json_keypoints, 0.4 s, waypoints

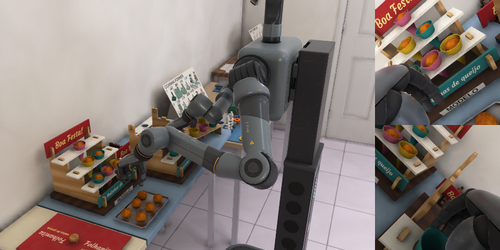R 382 121 131, 2 -2 -100, 99 16 2, 43, tips 17 17 123, 26 76 124, 6 76 125, -13 41 62. L 410 378 112, -1 0 -100, -100 -3 1, 46, tips 16 -15 124, 26 -78 125, 6 -78 124, -13 -40 67. Base. Camera -256 1287 837, 40 -81 -42, -90 -44 -1
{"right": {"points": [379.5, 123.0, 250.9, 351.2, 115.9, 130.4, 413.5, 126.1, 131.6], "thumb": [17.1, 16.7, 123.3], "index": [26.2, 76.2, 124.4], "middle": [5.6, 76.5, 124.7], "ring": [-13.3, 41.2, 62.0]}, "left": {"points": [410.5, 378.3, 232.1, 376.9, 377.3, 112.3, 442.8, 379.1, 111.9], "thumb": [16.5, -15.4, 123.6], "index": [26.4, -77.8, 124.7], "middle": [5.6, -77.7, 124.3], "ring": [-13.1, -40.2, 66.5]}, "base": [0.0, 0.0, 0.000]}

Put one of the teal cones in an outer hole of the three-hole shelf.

{"right": {"points": [378.9, 122.8, 236.6, 351.0, 116.1, 116.0, 412.2, 126.2, 117.3], "ring": [-13.3, 41.2, 61.0]}, "left": {"points": [410.6, 378.4, 231.9, 376.8, 377.4, 112.1, 443.0, 379.1, 111.8], "thumb": [16.4, -15.3, 124.0], "index": [26.1, -78.1, 125.2], "middle": [5.6, -78.0, 124.4], "ring": [-13.2, -39.7, 66.6]}}
